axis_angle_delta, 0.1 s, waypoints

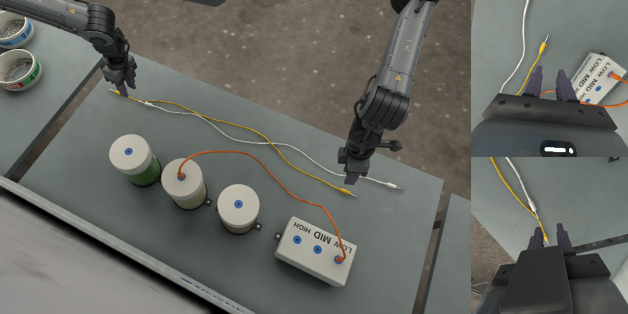R 276 -155 137, 8 -6 -99, 97 -21 9, 30. L 376 598 156, 15 15 -98, 98 14 17, 30. Base. Camera 757 380 998, -37 -12 -92, -29 96 -1

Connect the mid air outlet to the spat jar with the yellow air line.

right position: -2.8 -4.0 -3.8; rotation: -0.89 0.36 0.28 12.8
left position: -1.2 -0.6 -5.4; rotation: 0.69 0.37 -0.63 13.5
base: 0.0 0.0 0.0
